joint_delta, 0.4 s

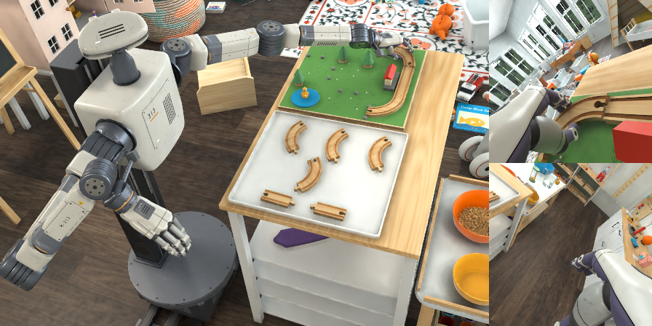R joints -29 80 73 132 92 -98 32, 356 -395 1073, 0 0 -100, 100 0 0, 96, tips 15 -12 123, 21 106 124, 4 106 125, -13 107 122, -28 104 102. L joints 73 50 -81 23 57 -25 37, 692 744 831, 24 27 -93, -70 -62 -36, 34, tips 18 -49 120, 21 -99 126, 3 -97 127, -10 -40 66, -22 -39 59. Torso joints 602. Base. Camera 920 -946 2069, -34 60 -72, 92 37 -13

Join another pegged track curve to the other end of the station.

L495494504487505508492485t501491496i500507501m500506500r500500499l500500500 B500500500
